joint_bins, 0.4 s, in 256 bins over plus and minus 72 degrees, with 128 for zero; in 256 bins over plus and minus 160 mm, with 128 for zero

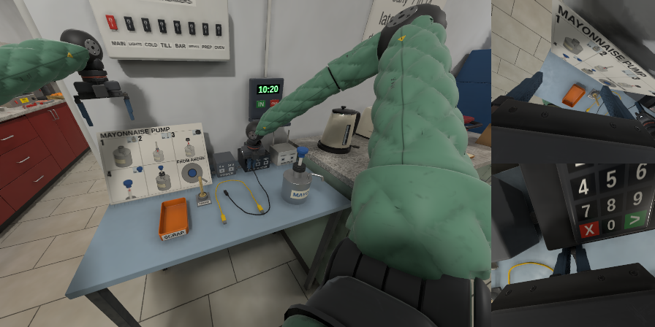R joints -24 130 -2 114 -74 42 -130, 678 -559 49, 19 -7 -98, -34 -94 0, 11. L joints 102 11 -76 67 -85 109 -122, 883 -74 334, 0 0 -100, 0 -100 0, 110. Torso joints 510. Camera 132 -63 494, 66 -56 -50, -64 -77 0

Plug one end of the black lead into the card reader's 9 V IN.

128 128 128 128 128 128 128 69 128 128 128 128 128 128 128 255 128
